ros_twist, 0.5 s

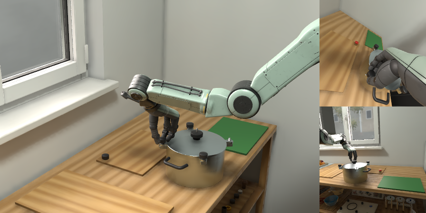R 630 172 938, 0 0 -100, 0 -100 0, 22, tips 19 35 149, 31 76 150, 8 77 149, -14 51 67. Base. Camera -447 1210 1662, 67 -64 -37, -68 -73 2

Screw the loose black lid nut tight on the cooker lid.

twist: {linear: {x: 0.000, y: 0.001, z: 0.000}, angular: {x: 0.00, y: 0.00, z: 0.51}}
gripper: {position: 0.025}
thumb: {thumb_x: -0.006, thumb_y: -0.024, thumb_z: 0.005}
index: {index_x: 0.002, index_y: 0.013, index_z: 0.004}
middle: {middle_x: 0.000, middle_y: 0.013, middle_z: 0.004}
ring: {ring_x: 0.000, ring_y: 0.000, ring_z: 0.000}
cmd_vel: {linear: {x: 0.000, y: 0.000}, angular: {z: 0.000}}
